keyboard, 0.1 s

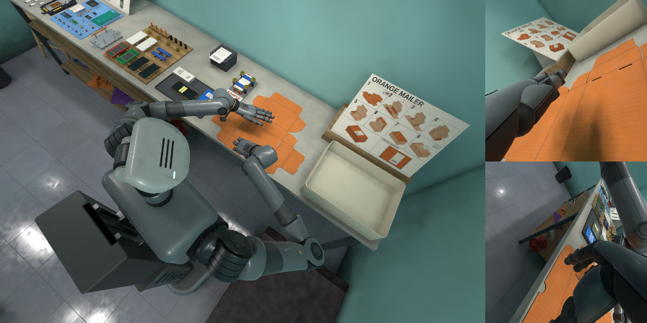R 103 898 481, 23 92 31, -81 0 58, 96, tips 17 -13 122, 29 106 123, 6 107 125, -18 107 121. L 143 938 681, 35 94 -1, -94 35 6, 28, tips 58 -103 74, 33 -142 96, 6 -153 101, -22 -141 101. Base. Camera 1775, 9 89 44, 100 -10 0

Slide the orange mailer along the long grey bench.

L> a1 f15 s1 x1
